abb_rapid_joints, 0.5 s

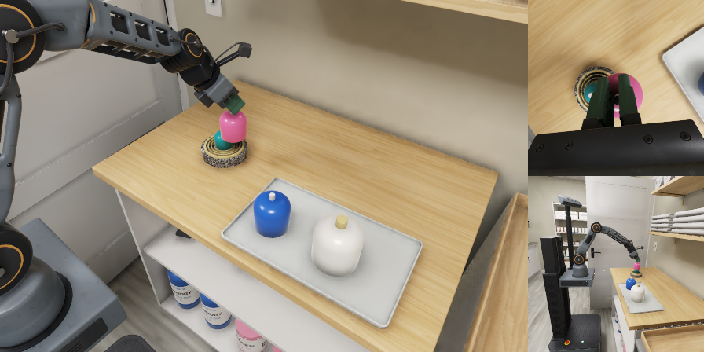R joints -6 23 98 -32 30 -130, 623 11 191, 55 -21 -81, -34 -94 1, 11. Torso joints 526. Camera 80 -529 648, 57 47 -67, 64 -77 0
MoveAbsJ [-6.3,22.8,98.2,-32.2,30.0,-129.8], vmax, fine, tool0;
g_MoveTo 10.6;
Set_torso [525.7];

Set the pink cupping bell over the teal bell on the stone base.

MoveAbsJ [-12.9,30.0,92.5,-38.0,31.8,-119.0], vmax, fine, tool0;
g_MoveTo 0.0;
